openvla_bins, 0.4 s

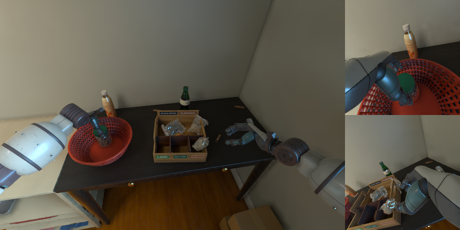R 279 104 766, -78 27 56, 30 -62 72, 50, tips 21 23 153, 30 93 155, 6 93 155. L -421 75 900, 16 66 74, 56 55 -62, 100, tips 21 2 154, 30 -118 155, 5 -118 154. Base. Head 8 42. Camera 1532, 0 -74 -67

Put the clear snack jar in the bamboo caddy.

128 128 128 128 128 128 107 128 128 128 128 128 128 128 128 128 128 129 129 128 129 129 212 128 128 128 128 129 128 128 130 128 128 128 128 128 128
